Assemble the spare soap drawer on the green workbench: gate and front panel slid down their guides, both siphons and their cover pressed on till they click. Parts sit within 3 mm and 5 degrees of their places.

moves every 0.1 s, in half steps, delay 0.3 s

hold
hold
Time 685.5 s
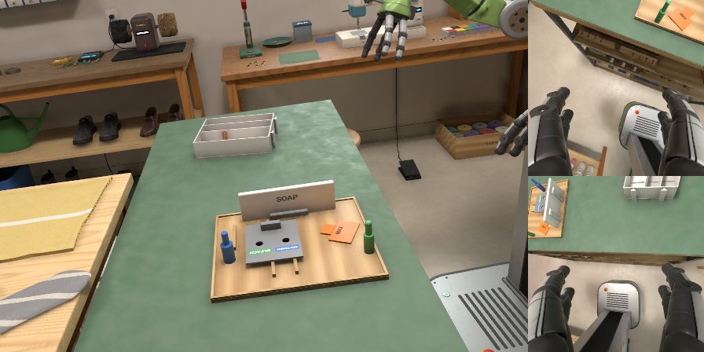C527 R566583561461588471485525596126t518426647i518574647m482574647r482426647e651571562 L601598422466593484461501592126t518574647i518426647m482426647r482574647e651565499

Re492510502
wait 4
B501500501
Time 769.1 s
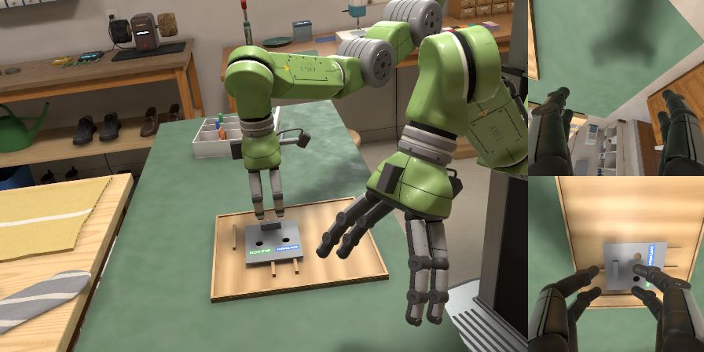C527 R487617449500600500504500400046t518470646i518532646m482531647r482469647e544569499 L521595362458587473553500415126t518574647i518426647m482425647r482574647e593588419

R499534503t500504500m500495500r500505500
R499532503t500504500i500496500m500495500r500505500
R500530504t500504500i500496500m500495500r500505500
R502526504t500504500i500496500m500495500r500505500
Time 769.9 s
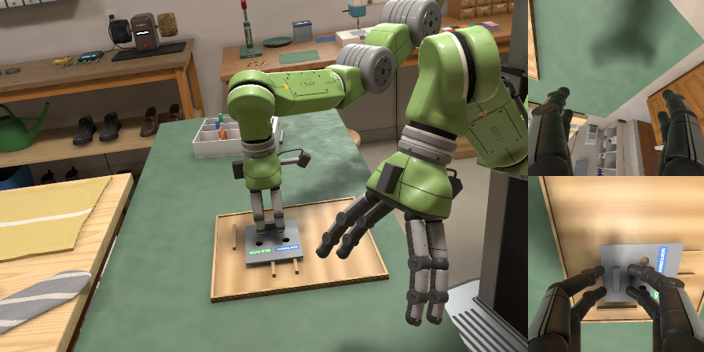C527 R487627449501600500504500400030t518478646i518523646m482522647r482478647e545572499 L521595362458587473553500415126t518574647i518426647m482425647r482574647e593588419

Rt500504500i500496500m500495500r500505500
Rt500504500i500496500m500495500r500505500
Rt500504500i500496500m500495500r500505500
Rt500504500i500496500m500495500r500505500
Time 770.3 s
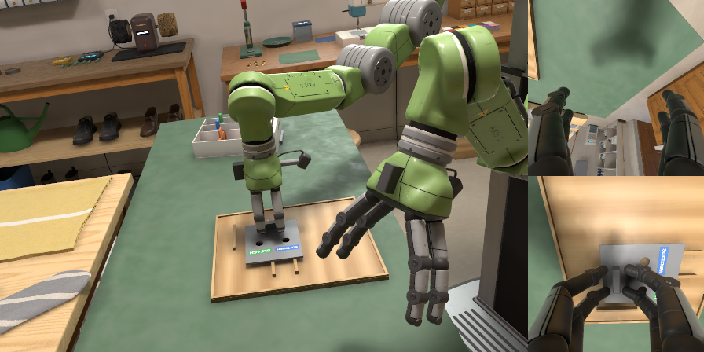C527 R487627449500600500504500400020t518483646i518519646m482516647r482484647e545573499 L521595362458587473553500415126t518574647i518426647m482425647r482574647e593588419

Rt500504501i500496501m500499500r500501500
Rt500504500i500496500m500500499r500500499
Rt500498500i500495500
Rt500506497i500490496m500487495r500512495
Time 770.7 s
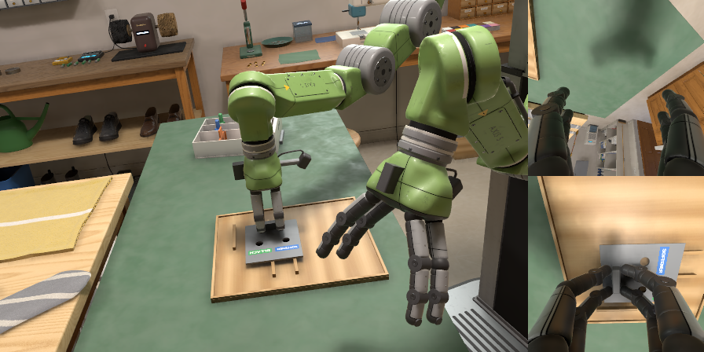C527 R487627449500600500504500400011t518487646i518514646m482513647r482488647e545573499 L521595362458587473553500415126t518574647i518426647m482425647r482574647e593588419

R501500502t500519490i500474486m500470485r500529485
Rt501531482i500462473m500459473r500542472
Rt501532480i500459470m500457469r500544468
Rr500543469
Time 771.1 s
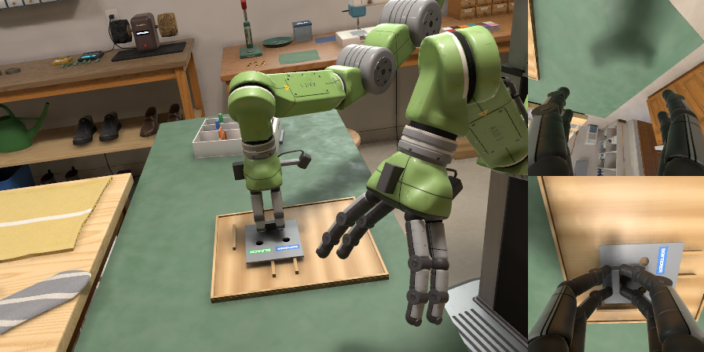C527 R487627449500600500504500400009t518487647i518512647m482512646r482488646e545573499 L521595362458587473553500415126t518574647i518426647m482425647r482574647e593588419

R503494505t500530481
R499480521500506500500
R495464543498514501500
R489464575500526500500
R485472602500538500500
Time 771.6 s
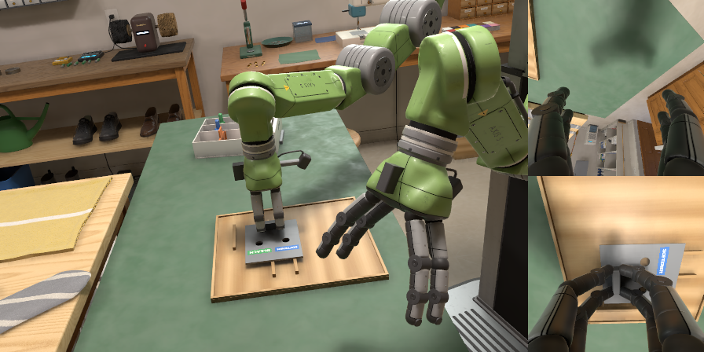C527 R487627449500600500504500400005t519490646i518511646m482511646r482490646e545573499 L521595362458587473553500415126t518574647i518426647m482425647r482574647e593588419

R482478617499544498500
R480482623501544497500
R480484623502544499500
R480484623502546499500e501496555 Le497502499
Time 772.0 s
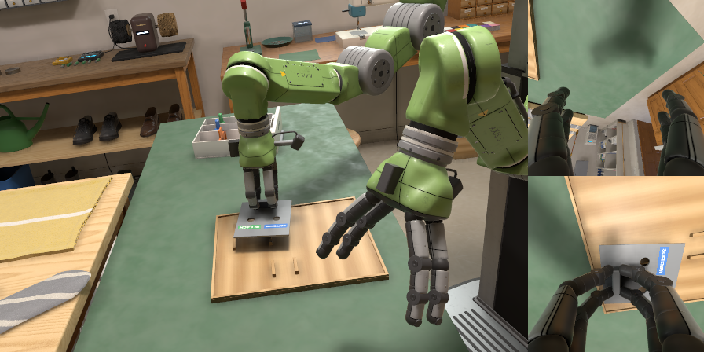C527 R484621463500600499486499401005t518490646i518511646m482511646r482490646e546576507 L521595362458587473553500415126t518574647i518426647m482425647r482574647e593588419

R480484623502546499500
R480482623502546499500
R481484625502546499500
R482484622502544499500
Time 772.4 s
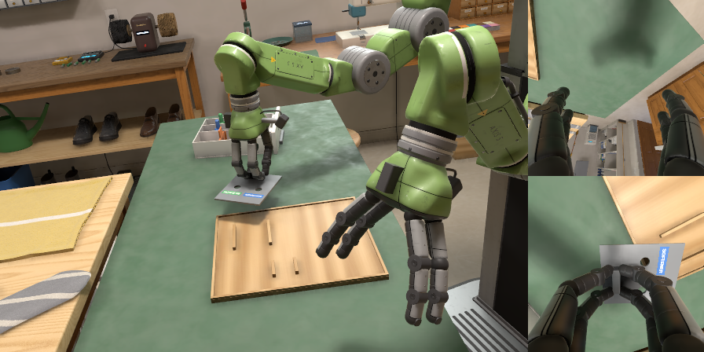C527 R480617488500600499455499411005t518490646i518511646m482511646r482490646e547578520 L521595363458587473553500415126t518574647i518426647m482425647r482574647e592588419

R482484622501546497500
R481482620502546499500
R480482623502546499500
R481482620500544500500
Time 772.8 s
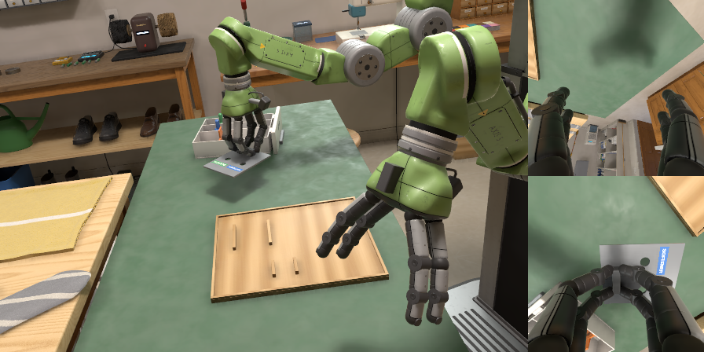C527 R475614514500600499428499430005t518490646i518511646m482511646r482490646e546578531 L521595363458587473553500415126t518574647i518426647m482425647r482574647e592588419

R481482620500544500500
R482484619502544499500
R482484619502544499500
R483484616501544502500
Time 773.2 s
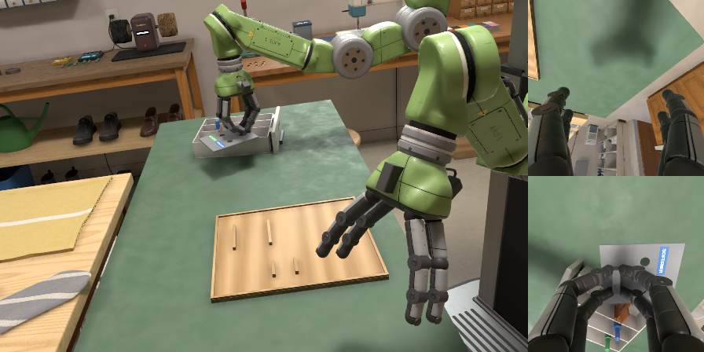C527 R471611536500600499411500454005t518490646i518511646m482511646r482490646e543575542 L521595363458587473553500415126t518574647i518426647m482425647r482574647e592588419

R483490612501542502500
R487498601503538501500
R491514570503526501500
R496526540501514502500
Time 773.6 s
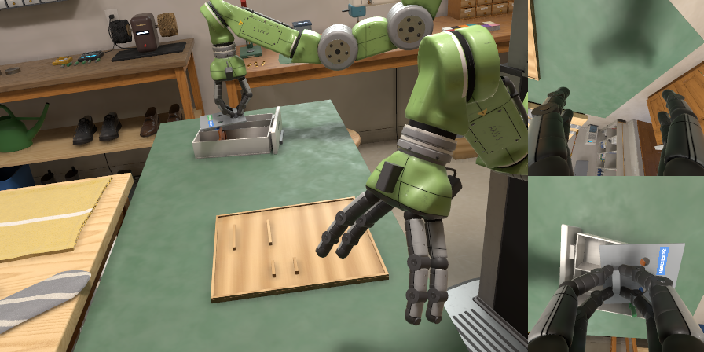C527 R466608564501600498401500489005t518490646i518511646m482511646r482490646e537572553 L521595363458587473553500415126t518574647i518426647m482425647r482574647e592588419

R499520516501506502500i500459469r500542470
hold
hold
hold
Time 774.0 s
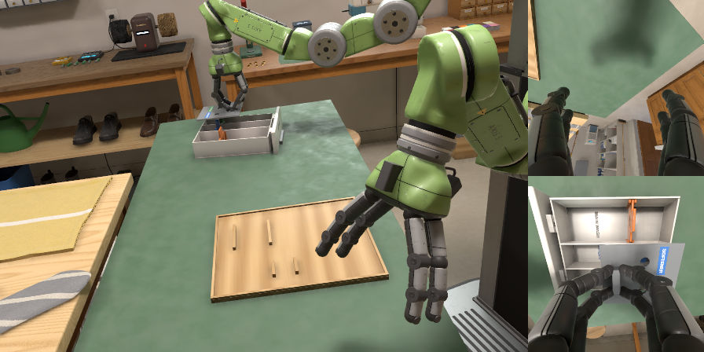C527 R464610580501600499400501509005t518490646i518511646m482511646r482490646e534573560 L521595363458587473553500415126t518574647i518426647m482425647r482574647e592588419

hold
hold
R503498496
R504498495
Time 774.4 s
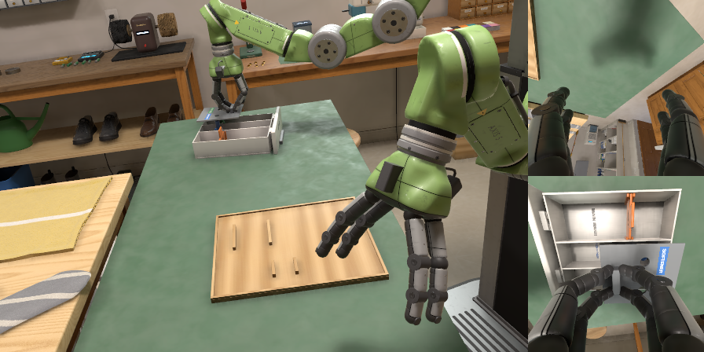C527 R464612581500600499401500510005t518490646i518511646m482511646r482490646e534574561 L521595363458587473553500415126t518574647i518426647m482425647r482574647e592588419

hold
hold
hold
R502500499
R502504499
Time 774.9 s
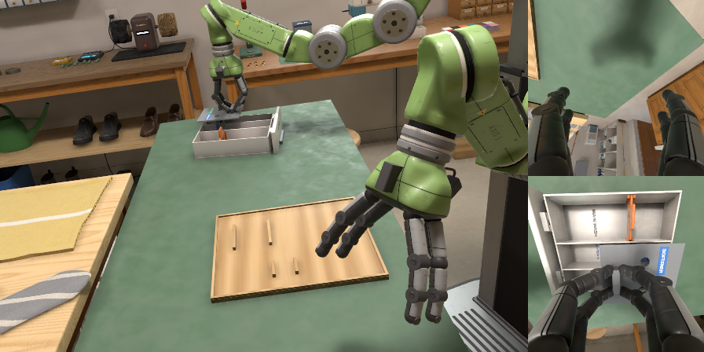C527 R464612580500600499401500510005t518490646i518511646m482511646r482490646e534574560 L521595363458587473553500415126t518574647i518426647m482425647r482574647e592588419

R499508498499500503500
R499508498
R502508499
R502508499
R503510501
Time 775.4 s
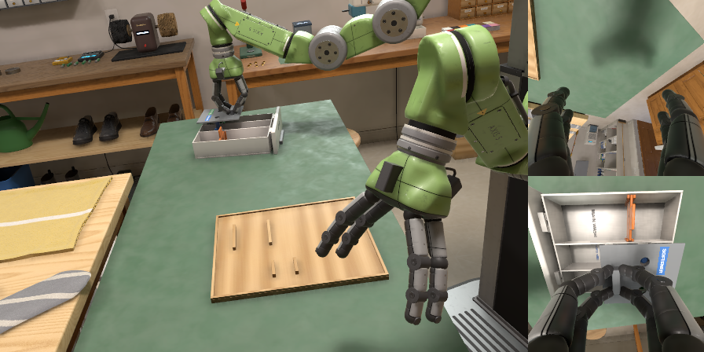C527 R463613580500600499401500510005t518490646i518511646m482511646r482490646e534575560 L521595363458587473553500415126t518574647i518426647m482425647r482574647e592588419

R503508501
R503508501t500530480i501459469m501457470r501542471
R504510500
R504510498
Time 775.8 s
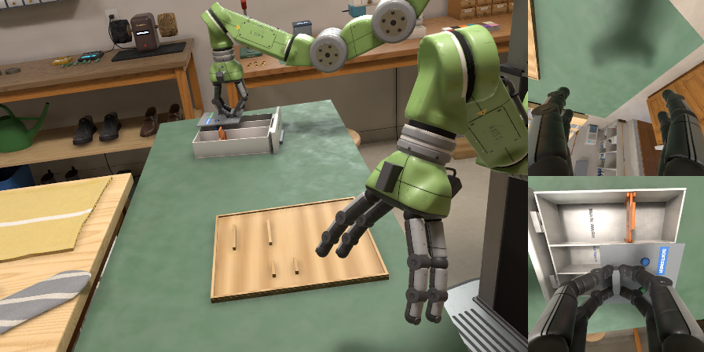C527 R463615580499600499401499510005t518490646i518511646m482511646r482490646e534576560 L521595363458587473553500415126t518574647i518426647m482425647r482574647e592588419

R502510499
R502508499
R502508499
R504510500
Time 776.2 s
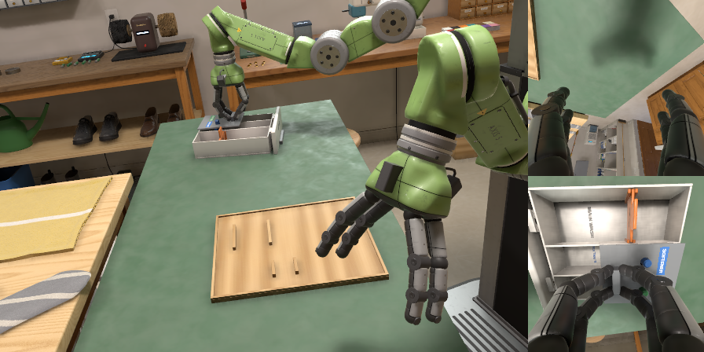C527 R463618580499600499401499510005t518490645i518511646m482511646r482490646e535577560 L521595363458587473553500415126t518574647i518426647m482425647r482574647e592588419

R502498499
R503498501
hold
hold
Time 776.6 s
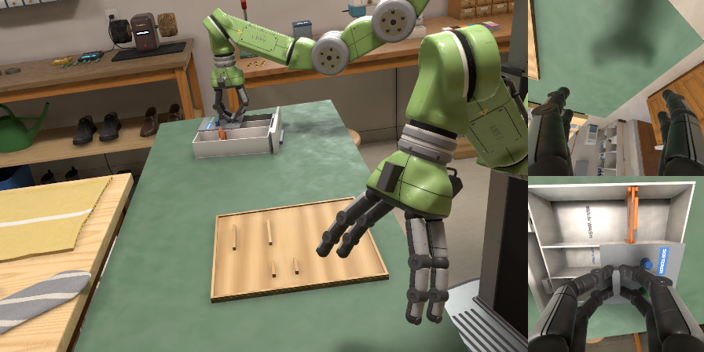C527 R463619580499600499401499510005t518490645i518511646m482511646r482490646e535578560 L521595363458587473553500415126t518574647i518426647m482425647r482574647e592588419

hold
hold
Rt500529482i501460470m501459472r501540473
Rt500515493i501478489m501478490r501521490
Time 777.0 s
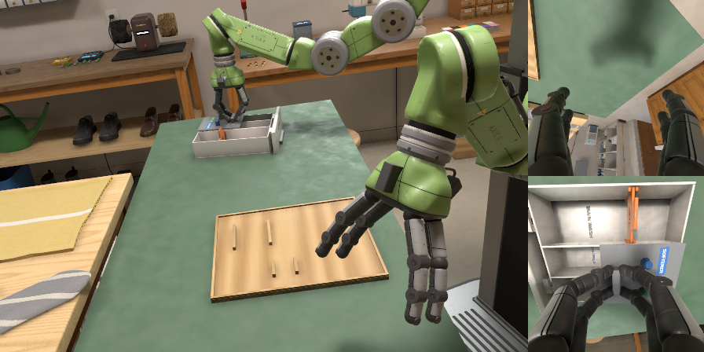C527 R463619580499600499401499510005t518490645i518511646m482511646r482490646e535578560 L521595363458587473553500415126t518574647i518426647m482425647r482574647e592588419

R502498499t500499500i500499500m500499500r500501500
Ri500501500m500501500r500499500
R502498499t500499500i500501500m500501500r500499500
R504496500t500499499i500501499m500501499r500499499
R503494501t500498499i500502499m500502499r500498499
R503490501t500490500i500509500m500510500r500489500
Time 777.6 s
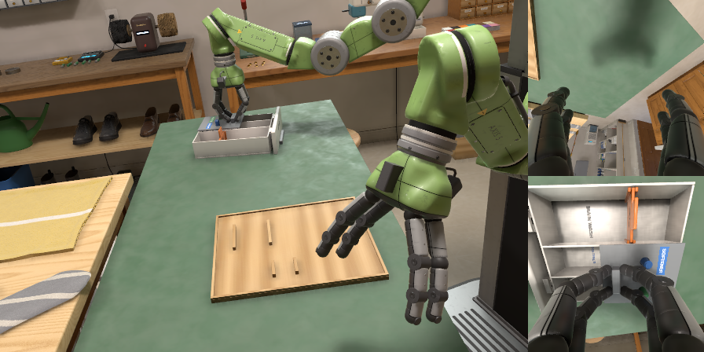C527 R463619580499600499401499510009t518488646i518513646m482513647r482488647e535578560 L521595363458587473553500415126t518574647i518426647m482425647r482574647e592588419

R502484499t500488501i500512500m500513500r500487500
R497476499502500499500i500510501m500510501r500490501
R488470499503500496500m500505500r500495500
R468476503m500501500
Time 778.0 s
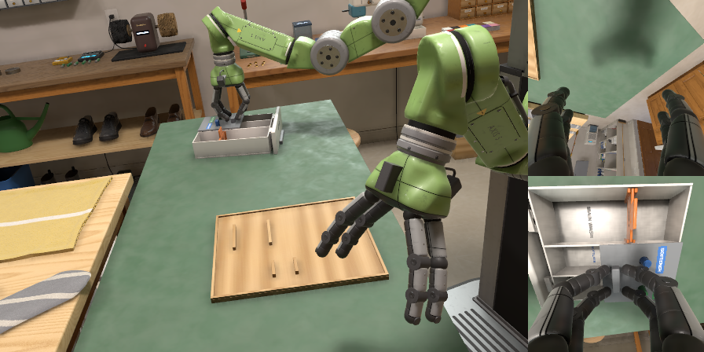C527 R463617580499600499401499510021t518482646i518518646m482518646r482482646e535577560 L521595363458587473553500415126t518574647i518426647m482425647r482574647e592588419

R449490506
R451508505
R465522502
R484530499
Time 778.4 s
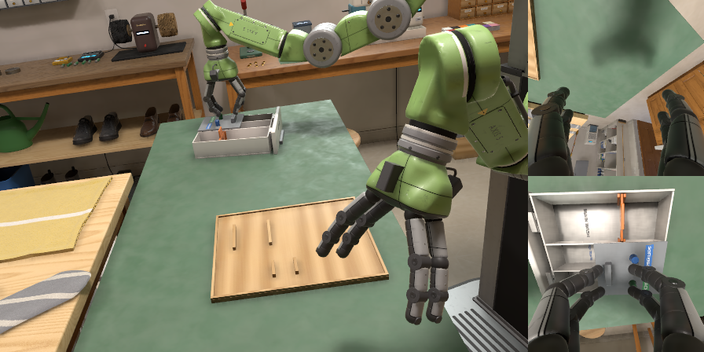C527 R458613581501600500401501510035t518475646i518526647m482526647r482475646e531572561 L521595363458587473553500415126t518574647i518426647m482425647r482574647e592588419

R497532499
R504530500
R504526500
R506534499
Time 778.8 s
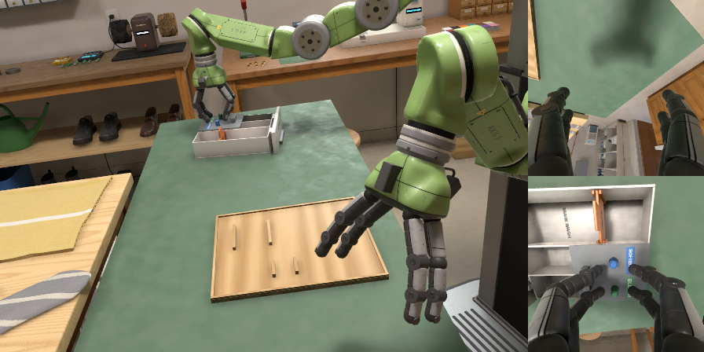C527 R451618581502600500401502510035t518475646i518526647m482525647r482475646e524566562 L520595363458587473553500415126t518574647i518426647m482425647r482574647e592588419

R506542499
R504542500r500499501
Ri500499501m500500501r500500501
Rt500506499i500491498m500491498r500509498
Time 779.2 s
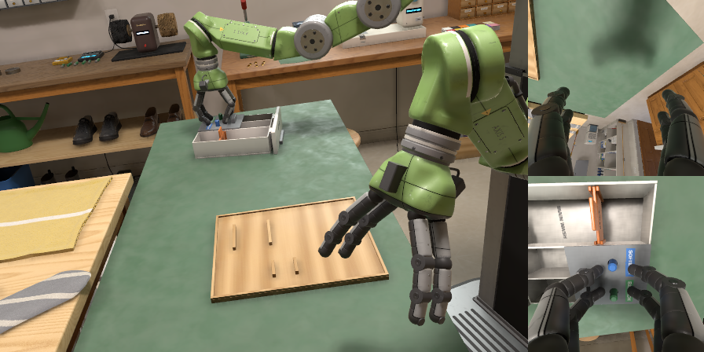C527 R451620581499600500401499510034t518475646i518525646m482525646r482475646e525567561 L522595362458587473553500416126t518574647i518426647m482425647r482574647e592588419

Rt500513496i500482494m500482494r500519494
R509536500t500517495i500478492m500478492r500523492
R507512501t500509498i500491497m500491497r500508497
R503478501t500489504i500515504m500515504r500485504
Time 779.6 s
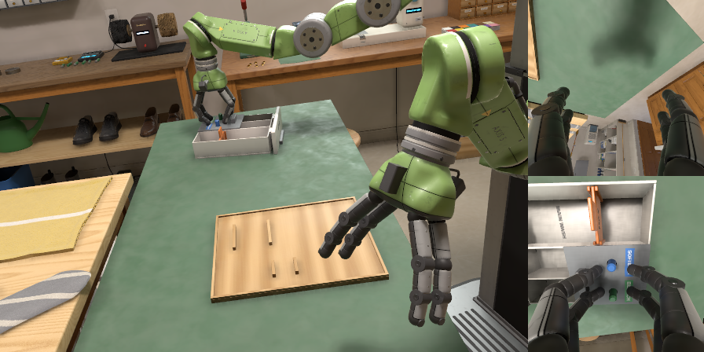C527 R451620581500600500401500510033t518474646i518523645m482523645r482477645e524566562 L521595362458587473553500415126t518574647i518426647m482425647r482574647e592588419

R513442498503500505500t500476505i500527505m500528505r500473505
R529414492504500512500t500479503i500526504m500527504r500474504
R562426477506500520500m500517502r500484502
R586446467507500526500
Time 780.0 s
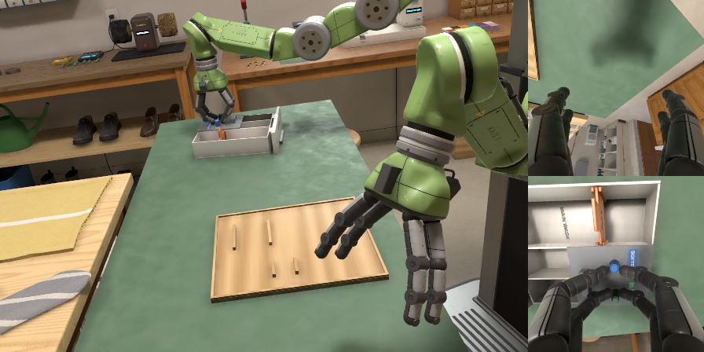C527 R451618581501600499401501510022t518478645i518516644m482516643r482483643e525567561 L520595363458587473553500415126t518574647i518426647m482425647r482574647e592588419

R602460459507500530500
R608464456506500533500
R610468457508500534500e630556460 Le497502499
R609468458508502534500e632542459
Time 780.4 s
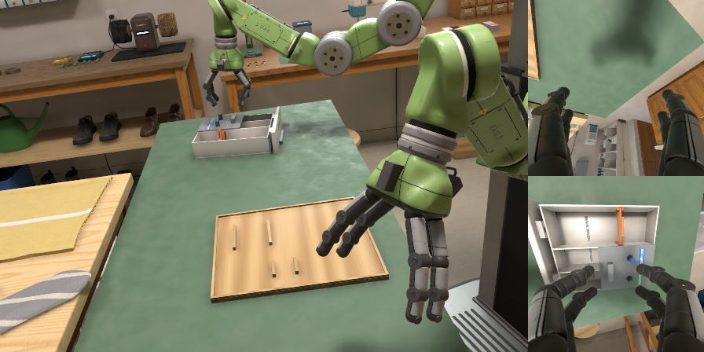C527 R464604576484599504402484510060t518462646i518537646m482538647r482462647e537578558 L521594363458587473554500416126t518574647i518426647m482425647r482574647e592588419

R597468461506500529500e616534467
R579476471505500522500e591528476
R550486483503500514500
hold
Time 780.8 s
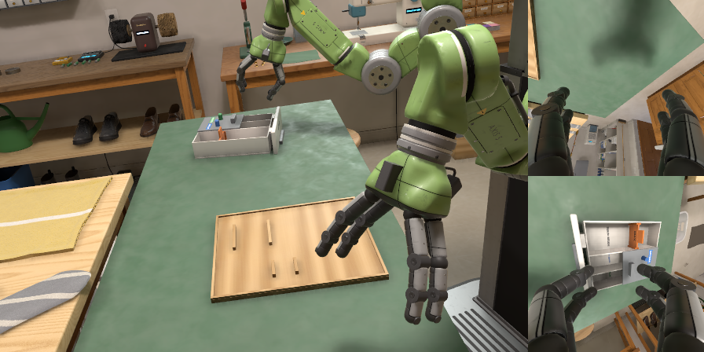C527 R486597567459591509410458509060t518462646i518538646m482538647r482462647e564591550 L521594363458587473553500415126t518574647i518426647m482425647r482574647e592588419

hold
hold
R503498501
hold
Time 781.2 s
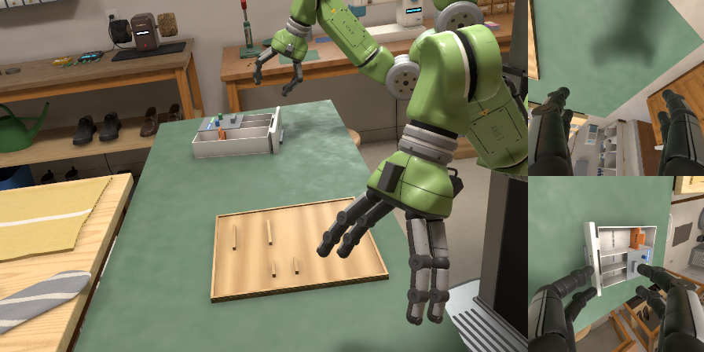C527 R494594564451586511414450508060t518462646i518538646m482538647r482462647e577595546 L521595363458587473553500416126t518574647i518426647m482425647r482574647e592589419

hold
hold
hold
hold
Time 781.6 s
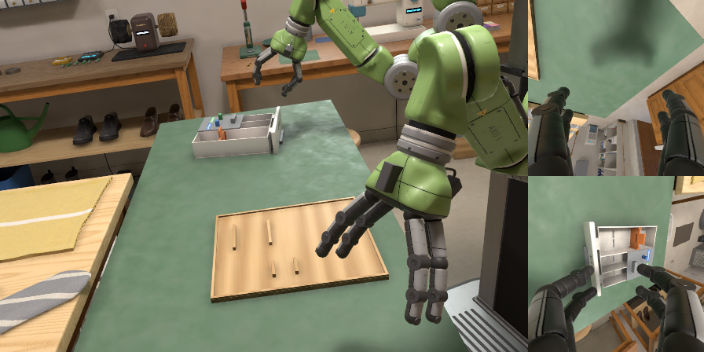C527 R494594564451587511413451508060t518462646i518538646m482538647r482462647e577595546 L521595363458587473553500415126t518574647i518426647m482425647r482574647e592589419

hold
hold
hold
hold
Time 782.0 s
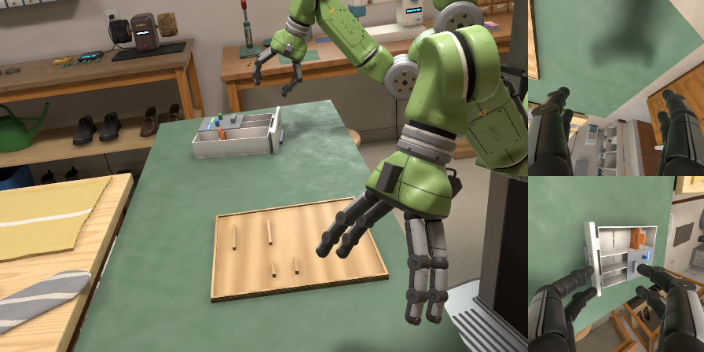C527 R494594564452587511413451508060t518462646i518538646m482538647r482462647e577595546 L521595363458587473553500415126t518574647i518426647m482425647r482574647e592589419

hold
hold
hold
hold
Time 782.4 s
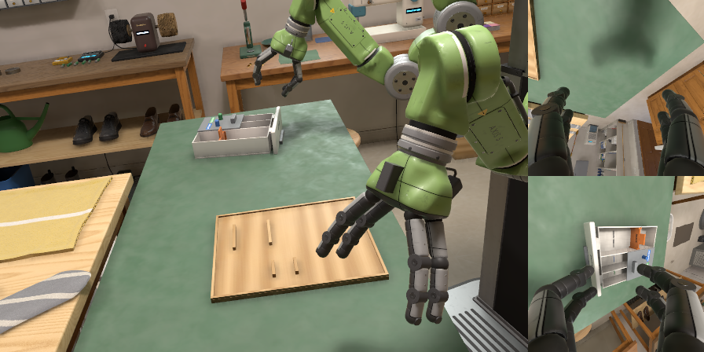C527 R494594564451587511413451508060t518462646i518538646m482538647r482462647e577595546 L521595363458587473553500415126t518574647i518426647m482425647r482574647e592589419

hold
hold
hold
hold
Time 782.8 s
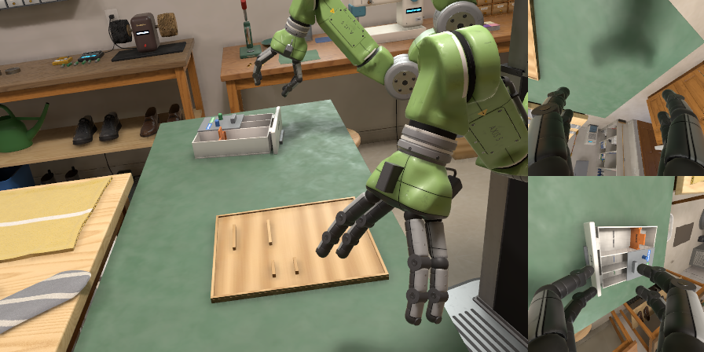C527 R494594564451587511413451508060t518462646i518538646m482538647r482462647e577595546 L521595363458587473553500415126t518574647i518426647m482425647r482574647e592589419

done
